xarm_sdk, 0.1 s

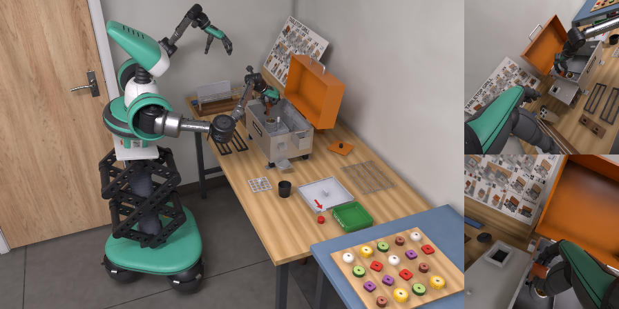R 651 -12 190, -1 29 -96, 100 2 0, 23, tips 15 27 124, 24 64 126, 6 65 125, -10 42 56, -22 42 51. L 462 203 403, -1 0 -100, -91 42 1, 96, tips 15 12 123, 21 -106 124, 4 -106 125, -13 -107 122, -28 -104 102. Base. Camera -51 -1817 1265, 22 78 -58, 96 -29 -4
right.set_servo_cartesian([651.0, -11.6, 190.3, -179.8, -16.6, 90.9])
right.set_gripper_position(200)
right.move_thumb(14.6, 27.0, 124.3)
right.move_index(23.6, 63.9, 125.8)
right.move_middle(5.9, 65.1, 124.8)
right.move_ring(-9.7, 41.9, 55.8)
right.move_little(-21.8, 41.9, 50.5)
left.set_servo_cartesian([462.5, 202.8, 403.3, 179.6, 0.0, -115.0])
left.set_gripper_position(850)
left.move_thumb(15.1, 12.0, 123.1)
left.move_index(21.1, -105.7, 124.2)
left.move_middle(4.0, -106.2, 125.3)
left.move_ring(-12.5, -106.9, 121.5)
left.move_little(-28.1, -104.4, 102.2)
base.move(0.0, 0.0, 0.0)

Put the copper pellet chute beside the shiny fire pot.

right.set_servo_cartesian([651.4, -11.8, 164.5, -180.0, -16.5, 90.9])
right.set_gripper_position(72)
right.move_thumb(17.7, 49.4, 116.7)
right.move_index(21.9, 51.8, 122.0)
right.move_middle(5.5, 55.4, 120.9)
right.move_ring(-9.8, 42.1, 55.7)
right.move_little(-21.5, 41.9, 50.4)
left.set_servo_cartesian([462.4, 202.7, 403.3, 179.6, 0.0, -115.0])
